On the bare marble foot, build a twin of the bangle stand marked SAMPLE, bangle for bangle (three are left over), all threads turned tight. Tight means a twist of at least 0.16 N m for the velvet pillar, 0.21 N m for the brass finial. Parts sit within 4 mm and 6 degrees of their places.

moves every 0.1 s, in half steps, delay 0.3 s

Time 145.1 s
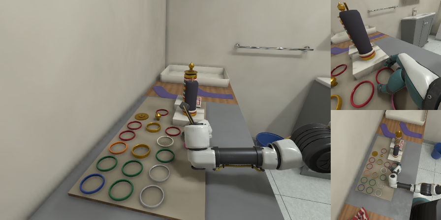C527 R531601401468567567586490550062t515508624i524584625m506587625r490540562l478540556e599567331

R501390478
R499380476
R497378480
R494378492
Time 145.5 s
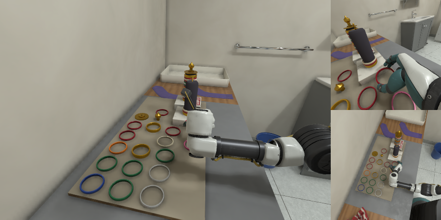C527 R531584399468567567586490551062t516508624i524584625m506587625r490540563l479539557e599567330

R490378504
R489384523
R490390541
R493400560
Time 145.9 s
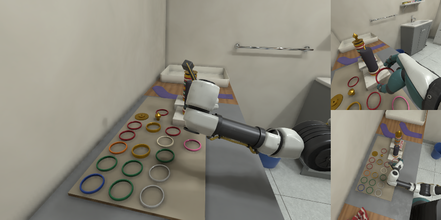C527 R530564396468567567586490551062t516508624i524584625m506587625r490540563l479539557e595564330

R498410576
R504424592
R511444600
R519474601
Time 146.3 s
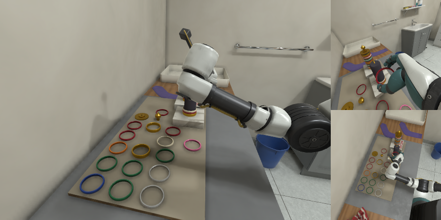C527 R528543407469567567586490550062t516508624i524584625m506587625r490540563l479539557e587552339

R523504593
R521534567
R514548535
R506538510
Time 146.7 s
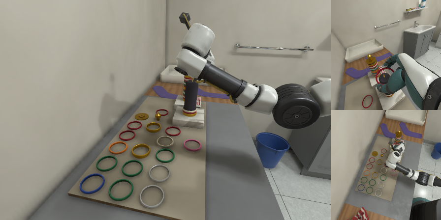C527 R530538426469567567586490550062t516508624i524584625m506587625r490540563l479539557e587546351

R504514500502500502500
hold
hold
R502496498
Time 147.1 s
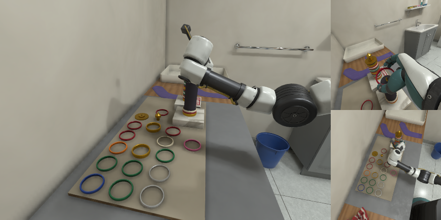C527 R532545431469567567586490550062t516508624i524584625m506587625r490540563l479539557e590548353

hold
hold
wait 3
R504494496
hold
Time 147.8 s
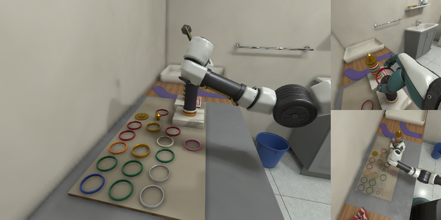C527 R532545431468567568586490550062t516508624i524584625m506587625r490540563l479539557e590548353

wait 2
R502514498
R504532498
R504546498
R502544498
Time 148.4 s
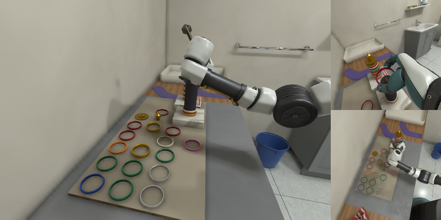C527 R532545431468567568586490550062t516508624i524584625m506587625r490540563l479539557e590548353

R502544498
R502548496
R502562496
R502572498
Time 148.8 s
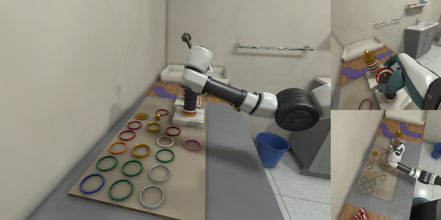C527 R532552431468566568586490550062t516508624i524584625m506587625r490540563l479539557e592551353

R502582498
R502580498
R502582498
R502578498
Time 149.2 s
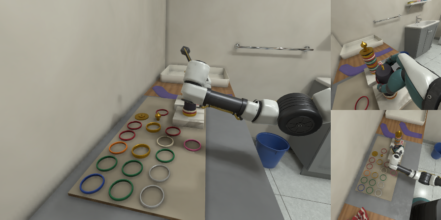C527 R532566431468567568586490550062t516508624i524584625m506587625r490540563l479539557e595555351

R502562496
R502540496t501503500m500498500
R502518498t500501500m500499500
R502504498t500499500i500501500m500501500
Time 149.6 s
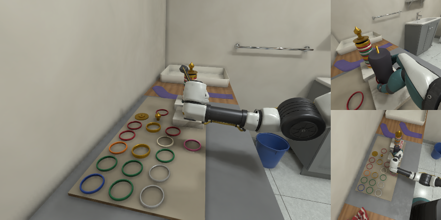C527 R532580431468566568586490550062t516508624i524584625m506587625r490540563l479539557e596557350

Rt500496500i500504500m500503500
Rt500495500i500506500m500505500
Rt499493500i500507500m500506500r500500502l500500501
Rt499496500i500505500m500503500l500500502
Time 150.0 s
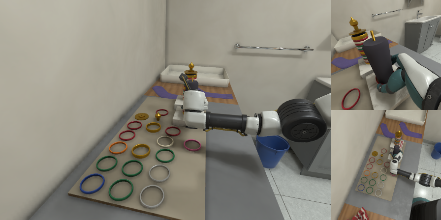C527 R532586431468566568586490550063t516508624i524584625m506587625r490540563l479539557e596557349

Rr500500502
Rm500499500r500500502
Rl500500501
hold
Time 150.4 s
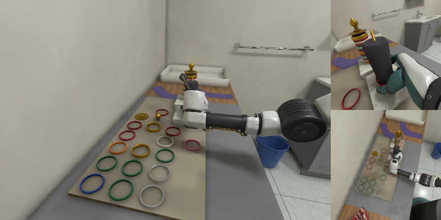C527 R532585431468567567586490550076t516501624i524592625m506593625r490540564l479539558e596557349

hold
R515492485500488500500t500501500i500499500m500499500
R531486472500478500500
R542488460500466500500
R542492454502462502500
R538500450502458500500
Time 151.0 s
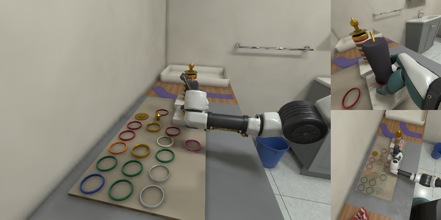C527 R533585430466567566584490554075t515501624i524592625m506592625r490540566l478539559e597559349

R529504447502458500500
R517504445502456500500
R507508444502456502500
R497506442500456502500
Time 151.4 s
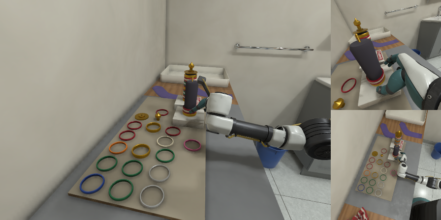C527 R540585421450566556568490573075t515502624i524591625m506592625r490540566l478539559e617573348

R489506438500456502500
R479504437500456502500
R471504435500456502500
R461502436500456502500
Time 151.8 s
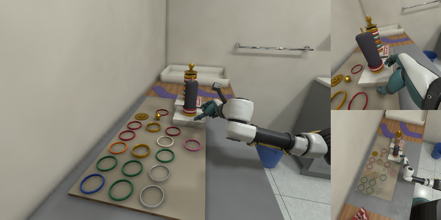C527 R541586410436566540545490589075t515502624i524591625m506592625r490540566l478539559e632579346

R455502432500456502500
R449502432502456502500
R445500433500456502500
R439500433500456502500
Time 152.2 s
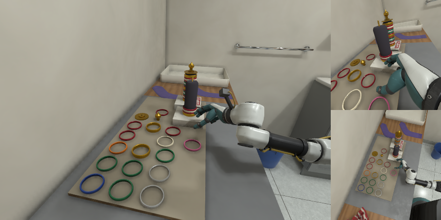C527 R534588398427565521519490598075t515502624i524591625m506592625r490540566l478539559e639581343

R435500433500456502500
R433502433500456502500
R431502435500456502500
R433506439500458502500
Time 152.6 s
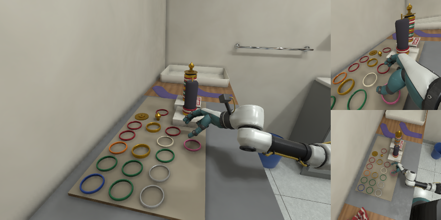C527 R524588384423564500491490599075t515502624i524591625m506592625r490540566l478539559e637582338

R433508443500456502500
R444520453498458500500
R454532464498458500500
R473532479498468500500
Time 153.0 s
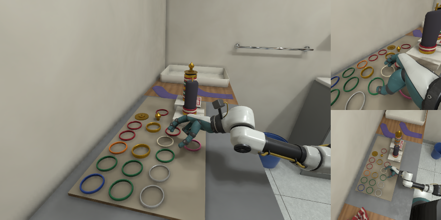C527 R509590370426563476461489591075t515502624i524591625m506592625r490540566l478539559e629581334

R488516491
hold
hold
hold
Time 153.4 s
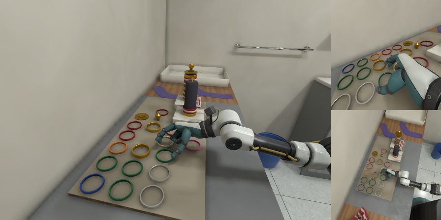C527 R503595365433563461443490582075t515502624i524591625m506592625r490540566l478539559e625580336

hold
hold
hold
R502498500
hold
R500498500
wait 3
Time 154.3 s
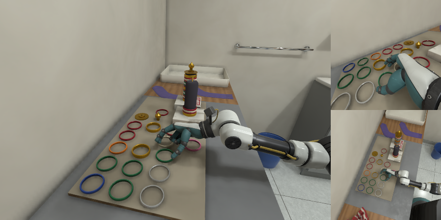C527 R503596365433563460443490581075t515502624i524591625m506592625r490540566l478539559e625579337

R500508500
R500520500
R500532500
R500532498t500507500i500495500m500495500
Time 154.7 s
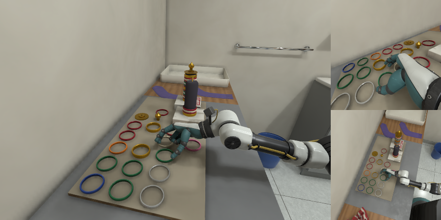C527 R503596365433563460443490581075t515502624i524591625m506592625r490540566l478539559e624579337

R502530498
R502526498t500506500i500495500m500495500
R504518498t499501500i501500500m500499500
Rt498505500i500499500m500498500r500500499l501500499
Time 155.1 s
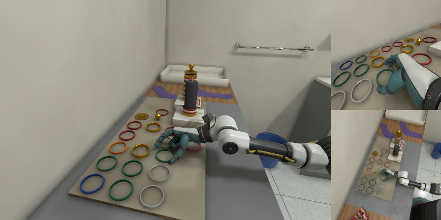C527 R503602366433563460443490581069t515505624i524589625m506589625r490540566l478539559e624579336

Ri500499500r500500497l501500498
hold
Rt496505500m499497500r500500497l500500498
R500514496
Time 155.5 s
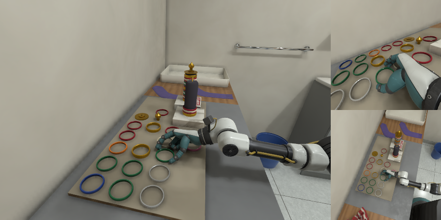C527 R503603366433562460442489581065t519507624i524586625m507588625r490540566l479539559e624579336

hold
R500510496
R500504496i500499500r500501499l500500499
R500496496
R500488496
R500478498
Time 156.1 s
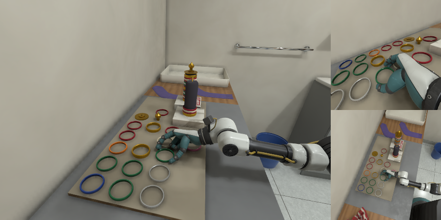C527 R503603366433562460442489581064t519507624i524585625m507588625r490540562l479539557e624579336

R500466498t499504500r500500501
R502448502
R506428506502498500500
R513410519502496500500
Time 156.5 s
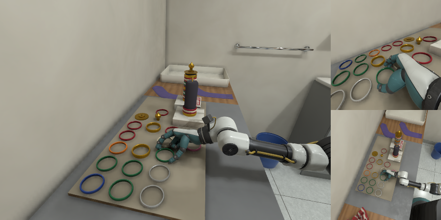C527 R503602365433563460442490581062t516509624i524584625m506587625r490541562l478539556e624580336

R520394535500494500500
R524388549500494500500
R529388559500494500500
R531390565500492500500
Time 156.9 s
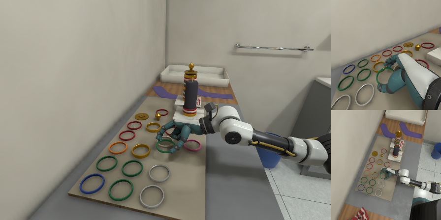C527 R504588368434563460442490580062t516509624i524584625m506588626r490541562l478539556e625578342

R533394570500492500500
R536394574500492500500
R538398576500492500500
R538402580500492502500
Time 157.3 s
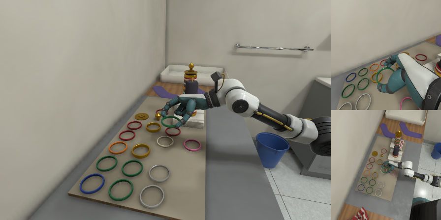C527 R508571378435563458439490578062t516509624i524584625m506588626r490541562l478539556e627573356

R538406584500490502500
R540412588500490500500
R543420592500490500500
R547432598500488500500
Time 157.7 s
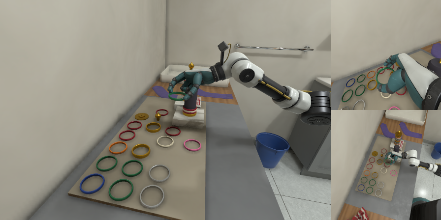C527 R514552392437563454435490575062t516509624i524584625m506588626r490541562l478539556e633558378

R551446604500488500500
R553470606500488500500
R553500602500490500500
R546532582500490500500
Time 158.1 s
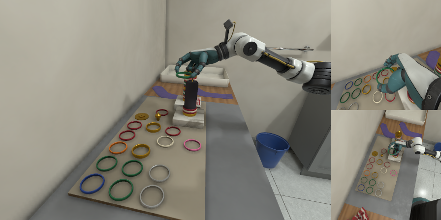C527 R523537412441563449429490569062t516509624i524584625m506588626r490541562l478539556e644532396

R531554553
R515552523500496500500
R506532506
hold
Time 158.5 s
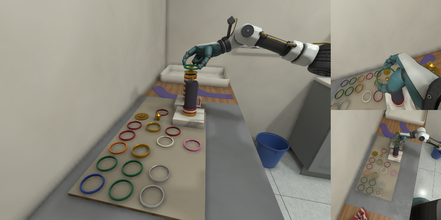C527 R531537429444563446425490565062t516509624i524584625m506588626r490541562l478539556e646525399

hold
hold
hold
hold
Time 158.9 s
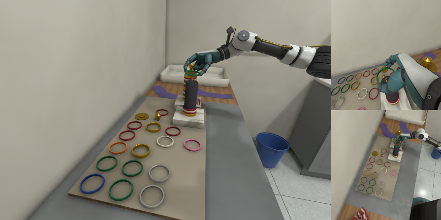C527 R533545432445563445424490564062t516509624i524584625m506588626r490541562l478539556e645526398

hold
hold
R502496494
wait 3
R502514494
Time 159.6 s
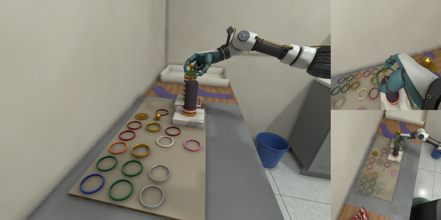C527 R533545432445563445424490564062t516509624i524584625m506588626r490541562l478539556e646526398

R502532492
R502540492
R502534496
R502528496
R502530496
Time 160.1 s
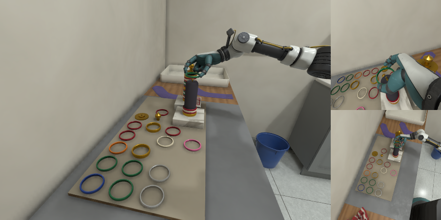C527 R533547431445563445424490564062t516509624i524584625m506588626r490541562l478539556e646527398

R502532496
R502538498
R502550498
R502564496t499499500i500499500m500496500r500500502l500500502
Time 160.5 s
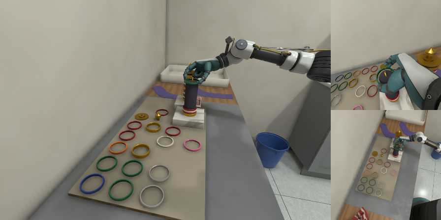C527 R533554431445563445424490564062t516509624i524584625m506588626r490541562l478539556e646530397

R502568496m500495500
R502546496r500500502
Rm500494499r500500502l500500502
hold
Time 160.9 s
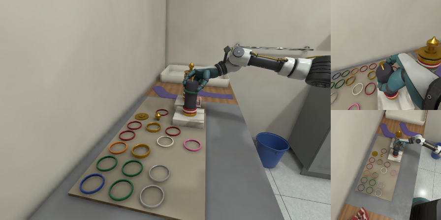C527 R533564431445563445424490564059t516512624i524584625m506587626r490541563l478539556e644535395

Rm500494499r500499501l501500501
Rt500497500i500502500m500496499
Rt500490500i500509500m499504500
Rt500491500m499505500
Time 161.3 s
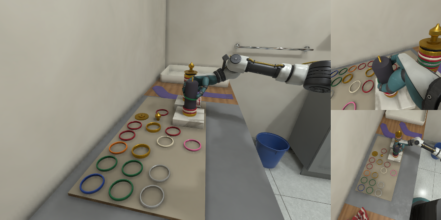C527 R533570431445563445424490564059t515511624i524584625m507586625r490541566l478539559e643538393

Ri500506500m499506500
Rm500504500
hold
hold
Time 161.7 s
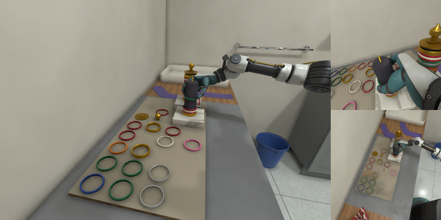C527 R533570431445563445424490564073t515503624i524592626m506589625r490540566l479539559e643538393

hold
R513478513t500501500i500499500m500499500
R525456529500498500500
R534426540502496500500
R530406533502494500500
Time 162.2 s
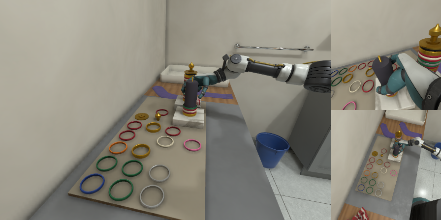C527 R533570431445563445424490564076t515501624i524592626m506592625r490540566l479539559e643538393

R512390507504494498500
R491390476504492498500
R471408439504492498500
R458432412504490498500
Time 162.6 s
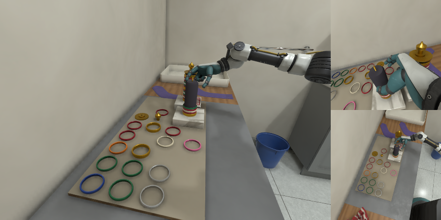C527 R538557438447563444422489562075t515502624i524592626m506592625r490540566l479539559e644531396

R453464392504490498500
R452486384502490498500
R454504384500492498500
R454514384500494500500
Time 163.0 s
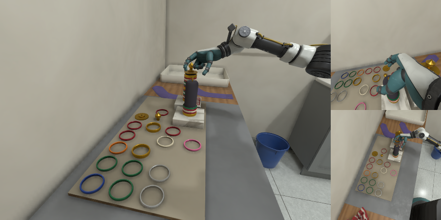C527 R532541424452566443418489556075t515502624i524592626m506592625r490540566l479539559e644527398

R456524386500494502500
R458532386500494502500
R459540388500492500500
R457544390498492500500
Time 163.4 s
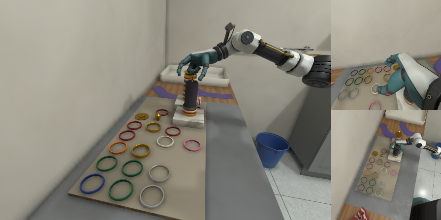C527 R524543406455567441416490553075t515502624i524592626m506592625r490540566l479539559e641534395

R457550392498494502500
R459554394498494502500
R461558398498494502500
R459560402498494502500
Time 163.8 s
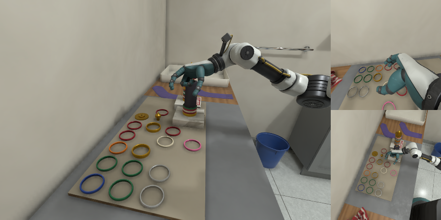C527 R515552383457566438413490549075t515502624i524592626m506592625r490540566l479539559e631554381

R459566406498496502500
R459572408498496502500
R460580414498494500500
R462584422498494500500
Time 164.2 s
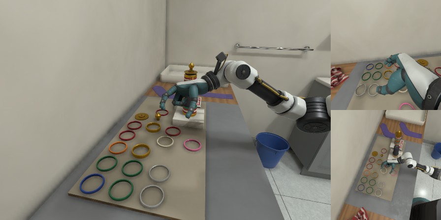C527 R508564365458564436412489546074t515502624i524592626m506592625r490540566l479539559e622566364

R467590434
R473594445498496502500
R482588465
R491574480
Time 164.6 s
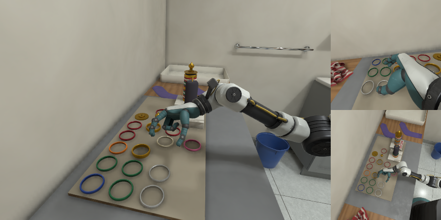C527 R501578351461563434410490543074t515502624i524592626m506592625r490540566l479539559e617572351

R498544492
R500518496500500500500
hold
hold
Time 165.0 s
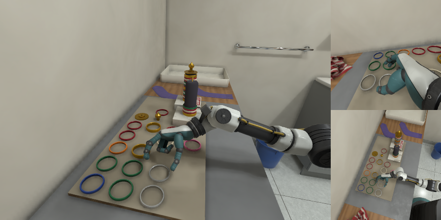C527 R498595345461563432410489542074t515502624i524592626m506592625r490540566l479539559e615574342

R502496498
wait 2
R504510500
R504524500
R504536500
R502532498t500506500i500496500m500495500
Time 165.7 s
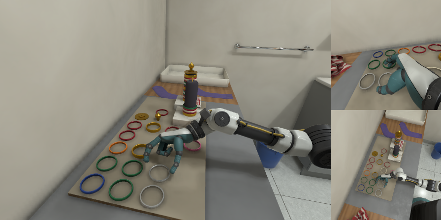C527 R498595345461563432410489542074t515502624i524592626m506592625r490540566l479539559e615574342

R502530498
R502526498t500506500i500496500m500495500
R502518498t499505500i500496500m500495500
Ri500496500m500496500
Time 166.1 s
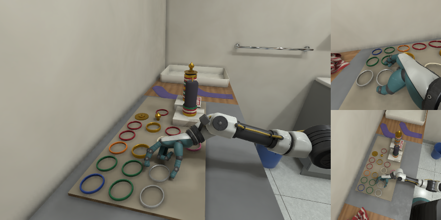C527 R498602345461563432410489542070t515505624i524590626m506589625r490540566l479539559e615574341

Ri500499500m499498500
Rt496506501m499497500r500501498l500500499
Rr500500497l500500498
Rt496506500
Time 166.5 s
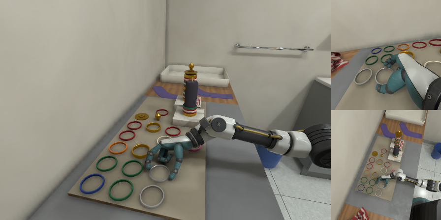C527 R498603346461562432410489542065t519506624i524585626m507587625r490540566l479539559e615574342

Rr500501498l500500498
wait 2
R500508494
R500504494
R500498494t496505500
R502490496
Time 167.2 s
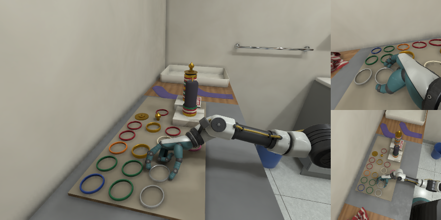C527 R498603346461562432410489542065t520506624i524586626m507587625r490541562l479540556e615574342

R502480496
R502472498
R502468498t500503500
R502472498
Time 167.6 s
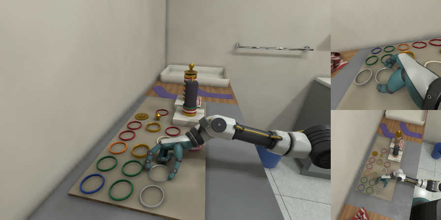C527 R498602345461563432410490542063t516508624i524586626m506587626r490541562l479540556e615574341

R502480498
hold
hold
hold
